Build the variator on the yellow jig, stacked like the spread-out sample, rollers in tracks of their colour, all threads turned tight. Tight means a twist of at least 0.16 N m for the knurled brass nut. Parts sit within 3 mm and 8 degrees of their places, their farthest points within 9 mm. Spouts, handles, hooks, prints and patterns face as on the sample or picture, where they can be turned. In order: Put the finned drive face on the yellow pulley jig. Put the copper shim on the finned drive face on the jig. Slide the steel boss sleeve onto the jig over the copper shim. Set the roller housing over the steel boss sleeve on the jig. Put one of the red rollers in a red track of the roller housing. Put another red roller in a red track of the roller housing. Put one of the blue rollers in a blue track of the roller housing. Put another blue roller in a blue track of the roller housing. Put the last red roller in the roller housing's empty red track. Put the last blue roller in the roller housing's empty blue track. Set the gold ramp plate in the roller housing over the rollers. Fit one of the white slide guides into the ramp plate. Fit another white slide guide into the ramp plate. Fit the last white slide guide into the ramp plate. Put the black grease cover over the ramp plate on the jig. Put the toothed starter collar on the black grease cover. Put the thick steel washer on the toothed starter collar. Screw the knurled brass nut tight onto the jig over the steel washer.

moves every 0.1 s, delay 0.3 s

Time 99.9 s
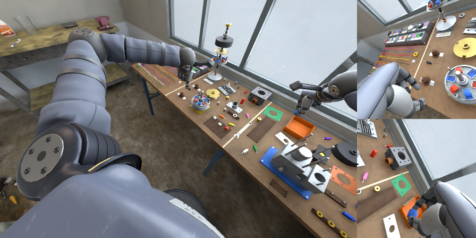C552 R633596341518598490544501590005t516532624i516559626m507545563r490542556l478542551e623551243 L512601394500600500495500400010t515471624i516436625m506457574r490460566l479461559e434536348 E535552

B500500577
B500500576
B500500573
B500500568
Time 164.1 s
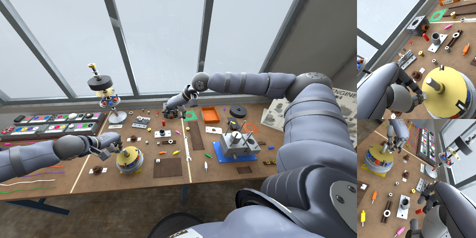C545 R495602359500600500402500517020t517522606i517572608m506543574r490540566l479539560e593545330 L429624328501600506470506405000t514462624i517450625m507457568r490459561l479460555e371547247 E476545

L500486499
L500483500
L501490499t502491497i502508497m500499499r500500499l500499500
Lt502490497i502509497m500499498r500499498l500499499
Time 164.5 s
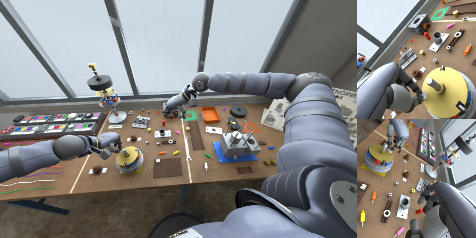C545 R495603358500600500402500517020t517522606i517572608m506543574r490540566l479539560e594545329 L430623327501600505473505404000t514460624i517450625m507457568r490459560l478460554e371546245 E476545

L500500500t502488496i502510496m500500497l500499498
Li501511496m500500497r500499498
Lr499499498
L500498500m500499499
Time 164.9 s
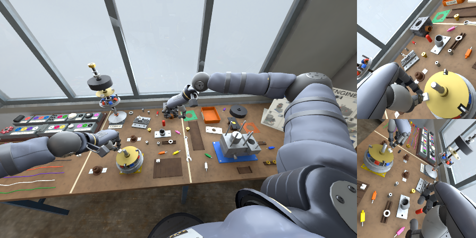C545 R495602359500600500402500517020t517522606i517572608m506543574r490540566l479539560e593545329 L430619327500600505473505404000t514460624i518450625m507456566r490458559l478459553e371545245 E476545

L500494500t502496498i500503498m500500502r500501501l501500501e500493499
L500487500t502509500i499488501m500500506r500502504l500500503e501489499
L501475500t501517500i498480501m500499507r500502507l501502506e500484495
L503466500500501500500i498477501m500500506r500501506l501502506e502480496
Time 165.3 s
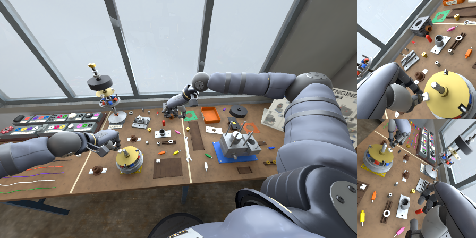C545 R495602359500600500402500517020t517522606i517572608m506543574r490540566l479539560e594545329 L430618327500600505473505404000t514460624i517451625m507455564r490457557l478459552e371544245 E476545

L512468499500508501500i499487499m500500502r500500505
L523479498501517503500i499495499m500500502r500500502l500500502
L532496498501526504500m500500502r500500501
L538508498501532504500i500501500
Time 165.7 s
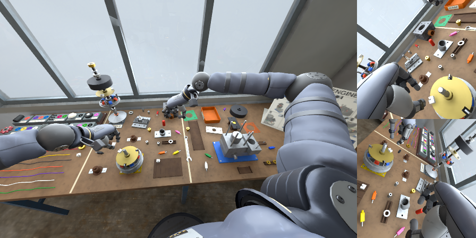C545 R495602359500600500402500517020t517522606i517572608m506543574r490540566l479539560e594545329 L431607327500600506471505404018t515476624i515430626m507455572r490460564l479461558e372536244 E476545

L540515497501534504500i500501500m499501501
L541517497502534504500
L542518496503534504500
L541518496504534503500e517520530
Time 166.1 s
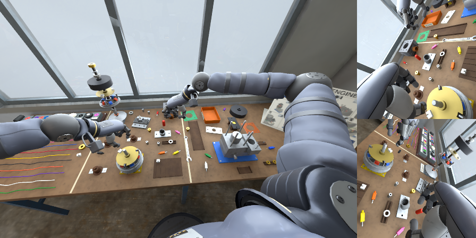C545 R495603359500600500402500517020t517522606i517572608m506543574r490540566l479539560e594545329 L445606326497600507435504424021t515478624i515429625m507456574r490460566l479461560e376535253 E476545

L537520497504535503500e516525527
L533523497504533503500e518530526
L527532497503524502500e516531521
L520539498502514501500e516530517
